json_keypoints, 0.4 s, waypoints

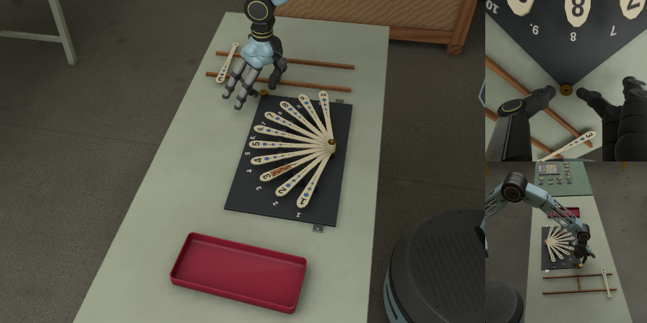R 722 -331 31, -1 0 -100, 89 46 -1, 38, tips 0 -32 176, 30 107 170, 0 30 178, -30 112 168. Camera 855 937 1008, -3 -70 -71, -100 8 -4
{"arm": {"points": [723.4, -331.3, 150.8, 696.7, -344.6, 30.9, 748.3, -317.6, 30.6], "thumb": [0.0, -31.8, 175.8], "index": [30.3, 107.5, 170.2], "middle": [0.0, 29.7, 178.1], "ring": [-30.3, 111.6, 167.6]}}

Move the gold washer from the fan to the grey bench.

{"arm": {"points": [723.1, -332.3, 172.7, 696.0, -345.3, 52.6, 749.3, -317.2, 52.7], "thumb": [0.0, -32.6, 175.8], "index": [30.3, 123.8, 158.1], "middle": [0.0, 30.6, 178.0], "ring": [-30.3, 123.8, 157.3]}}
